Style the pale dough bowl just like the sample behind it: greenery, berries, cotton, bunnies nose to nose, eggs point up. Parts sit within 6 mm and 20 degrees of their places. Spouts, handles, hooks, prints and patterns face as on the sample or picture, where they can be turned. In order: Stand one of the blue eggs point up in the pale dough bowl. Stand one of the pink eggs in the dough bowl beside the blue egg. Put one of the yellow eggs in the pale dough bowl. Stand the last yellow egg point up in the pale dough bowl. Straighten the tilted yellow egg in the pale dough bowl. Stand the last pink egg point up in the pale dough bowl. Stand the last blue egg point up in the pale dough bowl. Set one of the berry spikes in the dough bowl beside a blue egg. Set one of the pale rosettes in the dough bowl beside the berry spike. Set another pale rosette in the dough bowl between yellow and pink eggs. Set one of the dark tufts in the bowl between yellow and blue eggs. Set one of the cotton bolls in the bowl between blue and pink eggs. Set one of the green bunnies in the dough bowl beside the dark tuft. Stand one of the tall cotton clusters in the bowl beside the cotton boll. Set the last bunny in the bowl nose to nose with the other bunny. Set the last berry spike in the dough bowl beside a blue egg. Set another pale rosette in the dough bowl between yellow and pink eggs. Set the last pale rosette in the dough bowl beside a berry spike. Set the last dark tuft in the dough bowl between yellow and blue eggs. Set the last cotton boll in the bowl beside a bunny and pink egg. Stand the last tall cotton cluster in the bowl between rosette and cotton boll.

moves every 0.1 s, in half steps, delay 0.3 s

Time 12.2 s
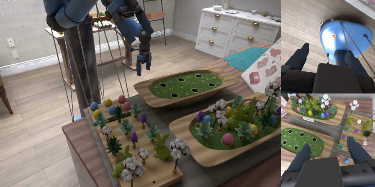C534 R502551405554574461441500419094e413552461 L508649528500600500441500419094e452545565

hold
hold
R501502502 L500502500
R498512501e500514500 L500514500e500514500
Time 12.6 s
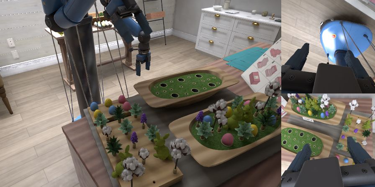C534 R501551404554574461441500419094e413552461 L507649528500600500441500419094e452545565

R497530499e502532499 L500530500e500532500
R499544498e500542500 L500542500e500542500
R502550499e495542503 L500550500e504544498
R502550499e495540503 L500550500e504542498
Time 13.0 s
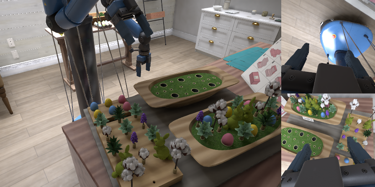C534 R501553405554574461441500419094e413553461 L507651528500600500441500419094e452546565

R500542500e498540501 L500540500e500540500
R498538501e500540500 L500538500e498540501
R498530501e505542497 L498532501e496540502
R500518500e509534496 L500518500e493530504
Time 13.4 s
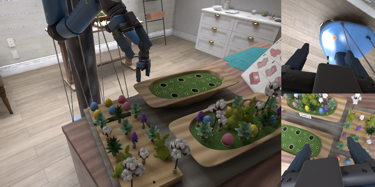C534 R501564404554574461441500419094e412562462 L507662528500600500441500419094e453556564

hold
hold
hold
hold
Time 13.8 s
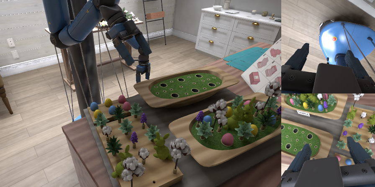C534 R501570404554574461441500419094e413571461 L507667528500600500441500419094e452564565

R498502501500500500460
R488510499500504500460
R477522498501510502460
R457540499502518504500
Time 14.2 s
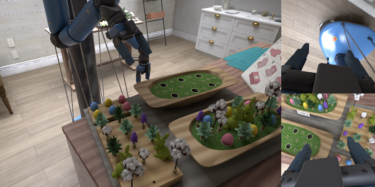C534 R501570404554574461441500419094e413571461 L507667528500600500441500419094e452564565

R439560499502524504460
R428570498504528503500
R420574497504532504500
R419576498504534504500
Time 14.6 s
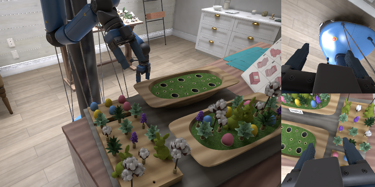C534 R494576404549576457434500425066e407570465 L507667528500600500441500419094e452564565

R420578497504532504500
R420576497506532504500
R421574499505532502500
R424572500504530503500
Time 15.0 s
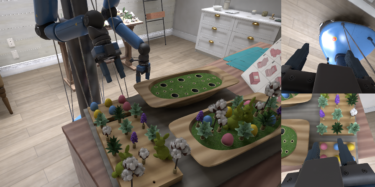C534 R477593404535578449418500443047e392565475 L507667528500600500441500419094e452564565

R431566501504528503500
R451548500504520503500
R470528499503512501500
R487512500
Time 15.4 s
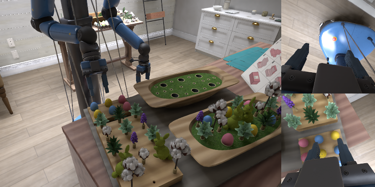C534 R460609403521581445407500464047e385560484 L507667528500600500441500419094e452564565

R496504500
hold
hold
R500508500500500500497
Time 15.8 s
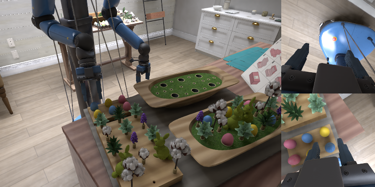C534 R454615403517582445404500471047e384559488 L507667528500600500441500419094e452564565

R500520500
R500534500
R500544500
R500538500
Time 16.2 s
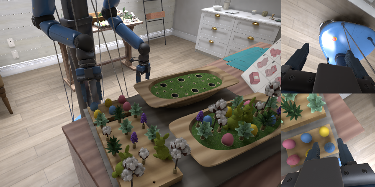C534 R454617403517582445404500471047e384559488 L507667528500600500441500419094e452564565

R500524500501502502497
R502510499
R502502499500500500500
hold
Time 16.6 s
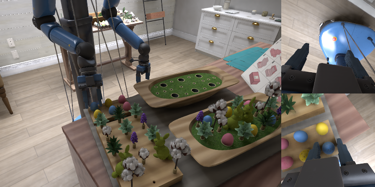C534 R454625403516582445404500472041e385559487 L507667528500600500441500419094e452564565

R498500501500500500497
hold
R500500500500500500497
hold
